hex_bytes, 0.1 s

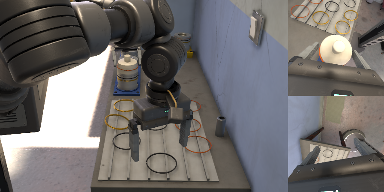R 43 428 559, 0 100 0, -90 0 -44, 110. L -67 571 1382, 12 71 -70, -99 -1 -17, 107. Base. Camera 700, 1 47 88, 100 -2 0

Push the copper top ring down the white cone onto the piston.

80080080080080080000080F7FF7F586F7C377807E800800800
